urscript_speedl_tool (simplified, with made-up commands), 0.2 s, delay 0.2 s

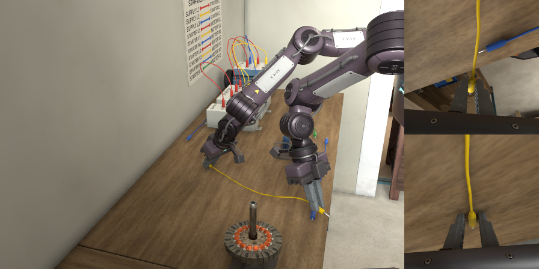R -7 651 1149, -34 85 41, -76 0 -65, 21. L 258 592 811, 23 93 -29, 78 0 62, 10. Base. Camera 667, -2 43 90, 100 5 0

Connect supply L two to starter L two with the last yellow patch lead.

right: speedl(in_tool([0.000, 0.000, 0.000, 0.00, 0.00, 0.00]), a=5)
right: rq_move(255)
left: speedl(in_tool([0.000, 0.000, 0.000, 0.00, 0.00, 0.00]), a=5)
left: rq_move(255)
set_base([0.000, 0.000, 0.00])
